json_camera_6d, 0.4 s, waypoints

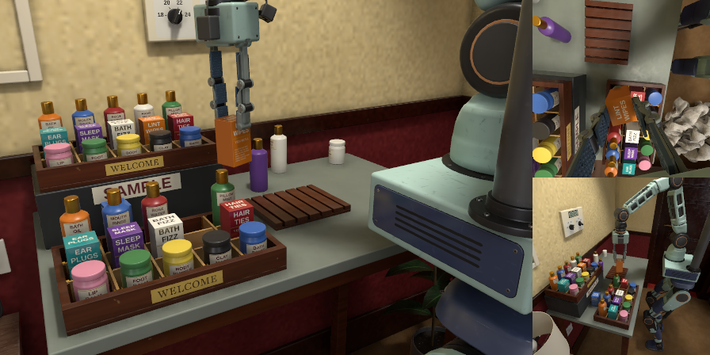R -60 -110 781, 3 94 34, 75 20 -63, 42. Base. Camera 1192, -2 -94 -33
{"arm": {"position": [-0.060, -0.110, 0.781], "rotation": [0.664, -0.274, 0.696, 0.747, 0.200, -0.634], "gripper": 0.042}, "base": [0.000, 0.000, 0.000]}

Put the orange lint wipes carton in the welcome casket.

{"arm": {"position": [-0.108, -0.078, 0.708], "rotation": [0.872, -0.187, 0.452, 0.489, 0.283, -0.825], "gripper": 0.039}, "base": [0.000, 0.000, 0.000]}
